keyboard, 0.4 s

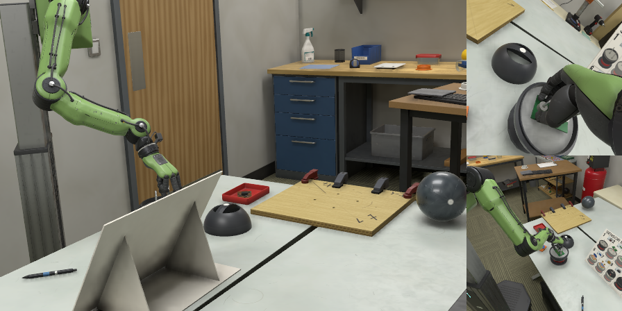R -230 600 1830, -2 100 3, 75 4 -66, 21, tips 15 30 124, 24 65 125, 6 67 125, -10 41 59. Base. Camera 1446, -1 25 97, 100 5 0

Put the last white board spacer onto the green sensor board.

> z7 thumb 0 -1 1 index 0 0 1 middle 0 -1 0 ring 0 -1 4
